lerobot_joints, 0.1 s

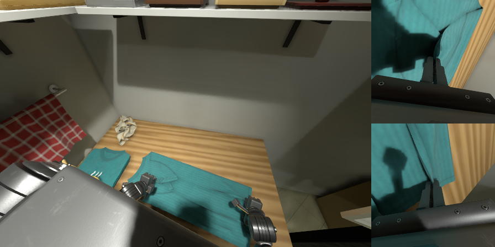R joints 4 33 -68 115 52 -64 112, 393 -201 31, 61 0 -79, 79 0 61, 4. L joints 6 52 -94 125 69 -53 -62, 293 299 43, 62 0 -79, 79 0 62, 4. Torso joints 878. Base. Head 23 46. Camera 124 32 775, 64 27 -72, 39 -92 0
{"right_j1.pos": 4.4, "right_j2.pos": 32.7, "right_j3.pos": -68.3, "right_j4.pos": 114.7, "right_j5.pos": 51.6, "right_j6.pos": -63.8, "right_j7.pos": 112.0, "right_grip.pos": 3, "left_j1.pos": 6.1, "left_j2.pos": 52.3, "left_j3.pos": -93.5, "left_j4.pos": 125.4, "left_j5.pos": 69.2, "left_j6.pos": -52.5, "left_j7.pos": -61.8, "left_grip.pos": 3, "t1.pos": 877.9, "forward.pos": 0.0, "left.pos": 0.0, "turn_left.pos": 0.0, "pan.pos": 22.9, "tilt.pos": 45.9}

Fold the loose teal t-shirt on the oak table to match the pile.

{"right_j1.pos": 4.4, "right_j2.pos": 32.6, "right_j3.pos": -68.5, "right_j4.pos": 115.3, "right_j5.pos": 53.0, "right_j6.pos": -64.1, "right_j7.pos": 110.6, "right_grip.pos": 32, "left_j1.pos": 5.8, "left_j2.pos": 52.3, "left_j3.pos": -93.3, "left_j4.pos": 126.1, "left_j5.pos": 70.1, "left_j6.pos": -52.6, "left_j7.pos": -63.0, "left_grip.pos": 31, "t1.pos": 877.9, "forward.pos": 0.0, "left.pos": 0.0, "turn_left.pos": 0.0, "pan.pos": 22.8, "tilt.pos": 45.8}
